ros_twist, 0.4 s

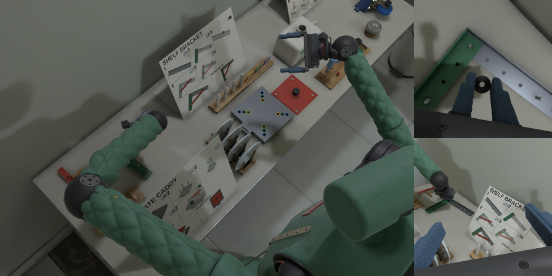R 575 -484 448, 72 63 -29, 69 -64 35, 110. L 838 13 75, 39 26 -88, 55 -83 -1, 21. Base. Camera 202 462 1649, 24 -38 -89, -72 -69 10

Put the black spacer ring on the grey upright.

right_twist: {linear: {x: 0.000, y: 0.000, z: 0.000}, angular: {x: 0.00, y: 0.00, z: 0.00}}
right_gripper: {position: 0.110}
left_twist: {linear: {x: 0.095, y: -0.155, z: 0.003}, angular: {x: 0.00, y: 0.00, z: -0.69}}
left_gripper: {position: 0.000}
cmd_vel: {linear: {x: 0.000, y: 0.000}, angular: {z: 0.000}}
